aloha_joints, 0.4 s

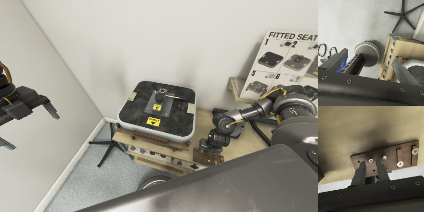R joints 68 59 -123 130 -53 -40 1, 255 -354 54, 0 0 -100, -51 -86 0, 26. L joints 146 37 -129 130 -72 38 -135, 378 314 453, -11 13 -99, 81 -56 -16, 110. Torso joints 810. Base. Head -15 50. Camera 125 -20 752, 62 -17 -77, -26 -97 0
[2.555, 0.646, -2.257, 2.266, -1.251, 0.661, -2.356, 1.00, 1.193, 1.029, -2.147, 2.271, -0.917, -0.701, 0.023, 0.23, 0.810, 0.000, 0.000, 0.000, -0.261, 0.872]

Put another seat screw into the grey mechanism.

[2.554, 0.646, -2.257, 2.266, -1.251, 0.661, -2.355, 1.00, 1.140, 1.020, -2.137, 2.215, -0.856, -0.709, -0.043, 0.23, 0.811, 0.000, 0.000, 0.000, -0.262, 0.872]
